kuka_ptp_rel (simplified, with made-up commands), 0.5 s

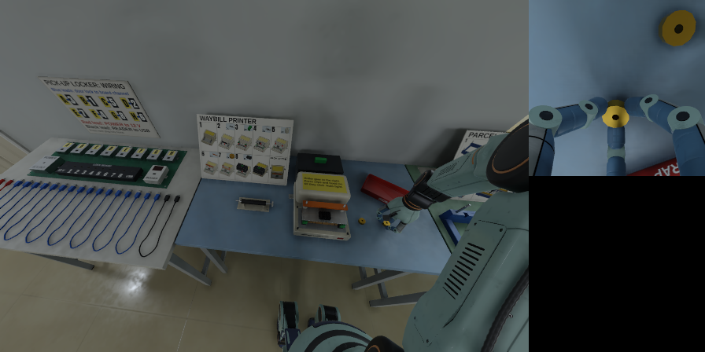R joints 30 33 107 9 33 -37, 392 -245 25, -1 1 -100, 100 -1 -1, 20, tips 0 -19 146, 15 8 146, -16 8 146. Torso joints 250. Base. Camera 50 217 692, 63 6 -78, 9 -100 0

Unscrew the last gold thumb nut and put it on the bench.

PTP_REL {A1 -0.08, A2 0.87, A3 -0.13, A4 0.17, A5 -0.72, A6 -0.13}
GRIP(5.3)
SET_thumb({thumb_x 0.0, thumb_y -2.0, thumb_z 1.0})
SET_index({index_x 2.7, index_y 1.0, index_z 1.8})
SET_middle({middle_x -4.7, middle_y 2.9, middle_z 1.8})
